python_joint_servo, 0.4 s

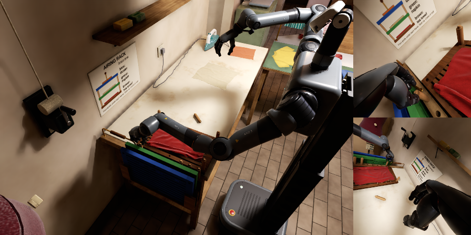R joints 91 109 -81 133 104 -49 8, 500 -258 1261, 0 0 -100, 81 58 0, 40, tips 17 19 124, 26 75 125, 6 75 125, -15 75 121. L joints 37 34 -25 61 43 -51 2, 719 331 953, -1 0 -100, -99 17 1, 21, tips 16 -28 124, 25 -66 125, 6 -65 124, -13 -40 67. Torso joints 812. Base. Camera 169 935 1885, 35 -64 -69, -88 -48 0
right.servo_j([1.582, 1.903, -1.414, 2.320, 1.820, -0.852, 0.147])
right.gripper.move(0.040)
right.move_thumb(0.017, 0.019, 0.124)
right.move_index(0.026, 0.075, 0.125)
right.move_middle(0.006, 0.075, 0.125)
right.move_ring(-0.015, 0.075, 0.121)
left.servo_j([0.640, 0.600, -0.431, 1.069, 0.752, -0.890, 0.043])
left.gripper.move(0.021)
left.move_thumb(0.016, -0.028, 0.124)
left.move_index(0.025, -0.066, 0.125)
left.move_middle(0.006, -0.065, 0.124)
left.move_ring(-0.013, -0.040, 0.067)
torso.move(0.812)
base.move(0.000, 0.000, 0.000)

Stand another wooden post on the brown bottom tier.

left.servo_j([0.642, 0.592, -0.435, 1.048, 0.752, -0.875, 0.035])
left.move_thumb(0.017, -0.028, 0.124)
left.move_middle(0.006, -0.064, 0.124)
